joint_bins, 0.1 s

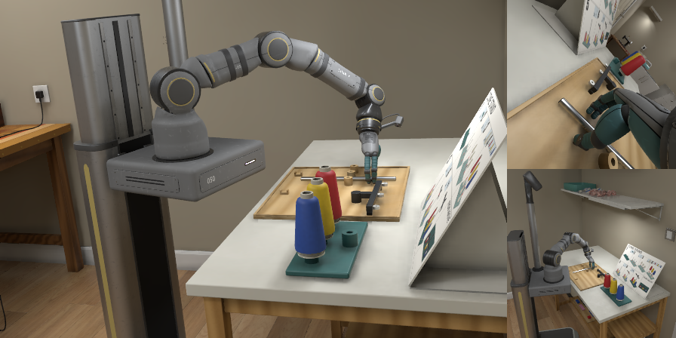R joints -57 68 -3 59 -27 79 139, 403 335 780, 1 -1 -100, 31 -95 1, 39, tips 12 11 105, 17 63 105, 4 63 106. Torso joints 538. Base. Camera 1057 -1073 1246, -57 78 -26, 82 57 -9

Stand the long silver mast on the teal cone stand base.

128 128 128 128 128 128 128 97 128 129 128 128 127 128 128 127 128 128 128 128 128
